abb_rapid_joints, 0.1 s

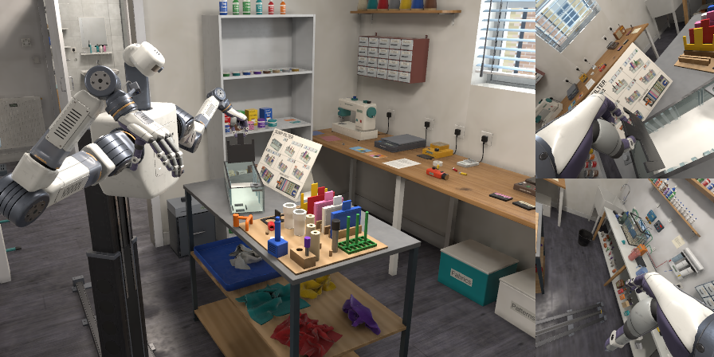R joints 131 96 -74 123 -79 107 -151, 320 -420 526, 0 0 -100, 100 0 0, 96, tips 15 -12 123, 21 106 124, 4 106 125, -13 107 122, -28 104 102. L joints -32 56 101 64 59 -97 -47, 112 831 293, 3 0 -100, -91 -41 -3, 16, tips 15 -25 124, 15 -68 125, 6 -45 63, -10 -42 56, -22 -42 51. Torso joints 834. Base. Camera 852 -1395 869, -25 91 -33, 97 26 -1
T_ROB_R: MoveAbsJ [131.2,96.2,-74.1,123.4,-78.9,107.0,-151.2], vmax, fine, tool0;
T_ROB_R: g_MoveTo 96.0;
T_ROB_R: Set_thumb [15.0,-12.1,123.1];
T_ROB_R: Set_index [21.1,105.7,124.2];
T_ROB_R: Set_middle [4.0,106.3,125.3];
T_ROB_R: Set_ring [-12.5,106.7,121.6];
T_ROB_R: Set_little [-28.1,104.4,102.2];
T_ROB_L: MoveAbsJ [-31.5,56.1,100.6,64.3,58.9,-96.8,-47.1], vmax, fine, tool0;
T_ROB_L: g_MoveTo 15.7;
T_ROB_L: Set_thumb [15.1,-25.4,124.1];
T_ROB_L: Set_index [14.8,-67.5,124.9];
T_ROB_L: Set_middle [6.4,-44.6,63.0];
T_ROB_L: Set_ring [-10.3,-42.0,56.1];
T_ROB_L: Set_little [-21.8,-41.6,51.4];
Set_torso [833.9];
Set_base [0.0,0.0,0.0];

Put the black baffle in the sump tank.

T_ROB_R: MoveAbsJ [131.2,96.2,-74.1,123.4,-79.0,106.9,-151.3], vmax, fine, tool0;
T_ROB_L: MoveAbsJ [-32.0,55.9,101.2,62.6,58.8,-96.0,-49.7], vmax, fine, tool0;
T_ROB_L: g_MoveTo 0.5;
T_ROB_L: Set_thumb [15.9,-36.5,121.5];
T_ROB_L: Set_index [16.4,-56.5,122.2];
T_ROB_L: Set_ring [-10.4,-42.2,55.6];
T_ROB_L: Set_little [-21.1,-40.8,52.3];
Set_base [0.0,-0.1,0.0];
